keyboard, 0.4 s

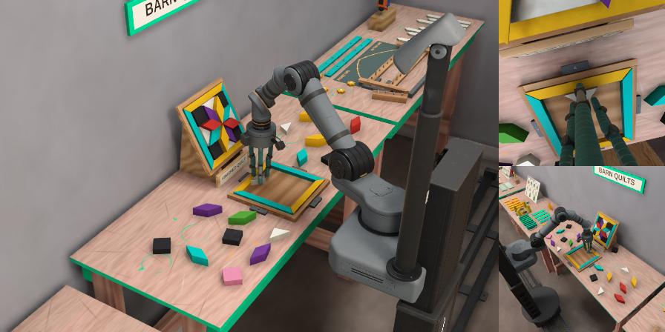R 38 1338 1955, -1 100 0, 3 0 100, 39. Base. Camera 1377, 0 55 83, 100 0 0

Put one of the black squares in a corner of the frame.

> a3 r19 s9 q1
